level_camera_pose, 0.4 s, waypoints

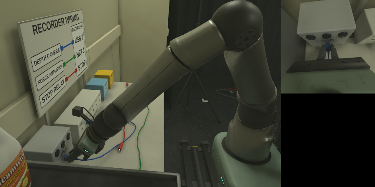R -212 476 519, -68 73 7, 10 -1 100, 16. Base. Camera 537, 1 44 90, 100 -2 0
R447619380432573507510499600016 B500500500

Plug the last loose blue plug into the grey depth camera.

R447619380432573507510499599031
